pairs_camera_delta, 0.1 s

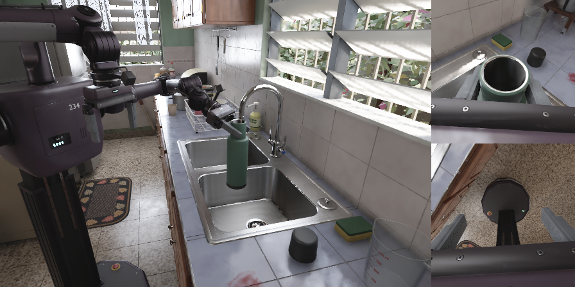R -265 -35 679, 0 92 40, -51 34 -79, 110. L 92 -42 885, 76 58 -29, -54 33 -77, 55. Camera 569, 0 -92 -40

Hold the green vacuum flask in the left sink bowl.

R: position x=+0 y=+0 z=+0 rotation rx=+0.0 ry=+0.0 rz=-0.1 | L: position x=-1 y=-22 z=+48 rotation rx=+0.0 ry=-4.6 rz=-1.9 grip=-10
